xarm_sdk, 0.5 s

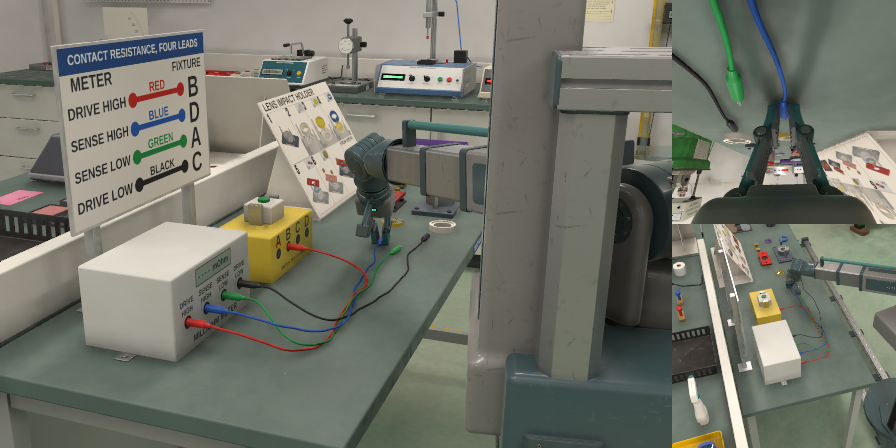R 646 408 20, 52 -5 -86, 10 100 0, 11. Base. Camera -887 225 530, 94 17 -30, 18 -98 0
arm.set_servo_cartesian([646.1, 408.4, 20.0, 179.8, 31.2, 174.4])
arm.set_gripper_position(96)
base.move(0.0, 0.0, 0.0)

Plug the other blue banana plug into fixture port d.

arm.set_servo_cartesian([632.4, 416.4, 72.7, 179.9, 31.1, 192.6])
arm.set_gripper_position(0)
base.move(-0.1, 0.0, 0.0)
